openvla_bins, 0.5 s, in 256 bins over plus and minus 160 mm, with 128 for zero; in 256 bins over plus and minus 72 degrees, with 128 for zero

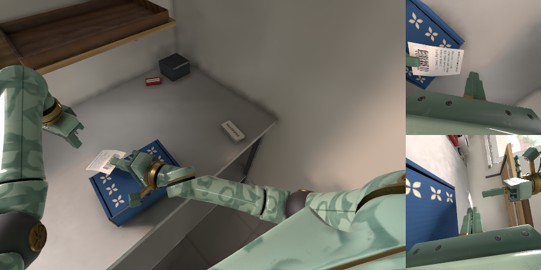R -243 78 553, -92 -17 36, -16 -67 -73, 0. L -365 24 565, -1 58 82, -93 -30 20, 0. Base. Camera 623, 0 -63 -78

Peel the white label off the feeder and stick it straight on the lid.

128 128 128 128 128 128 0 128 128 128 128 128 128 0 92 212 100
